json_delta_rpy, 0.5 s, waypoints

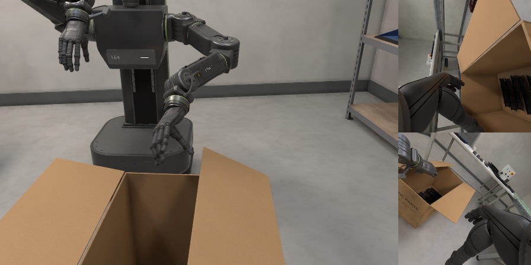R 509 -50 709, 0 0 -100, 100 0 0, 81, tips 13 -10 103, 18 89 104, 3 90 105, -11 90 102, -24 88 86. L 758 245 547, 52 41 -75, -71 70 -12, 81, tips 13 11 103, 18 -89 104, 3 -90 105, -11 -90 102, -24 -88 86. Camera 1493 347 957, -90 -5 -43, -5 100 -1

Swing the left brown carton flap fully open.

{"right": {"position": {"x": 0.1, "y": 0.2, "z": -0.1}, "rotation": {"roll": 0.0, "pitch": -0.1, "yaw": 0.0}}, "left": {"position": {"x": 0.7, "y": 56.2, "z": -22.6}, "rotation": {"roll": 0.1, "pitch": 0.2, "yaw": 0.5}, "thumb": {"thumb_x": -0.2, "thumb_y": 0.1, "thumb_z": 0.0}}}
